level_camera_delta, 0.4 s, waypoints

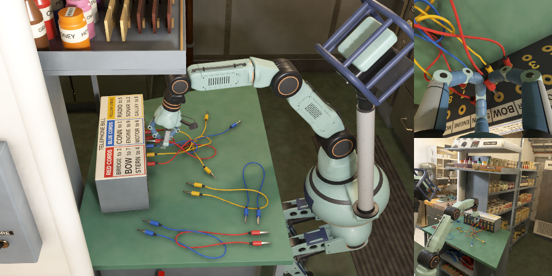R -136 1022 1166, -24 97 -4, -75 -21 -63, 6, tips 0 -7 131, 13 11 131, -9 0 130. Base. Camera 1112, 1 65 76, 100 -2 0

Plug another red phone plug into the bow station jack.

R493498499500500500494t500510493i483488488m515496489 B500500500
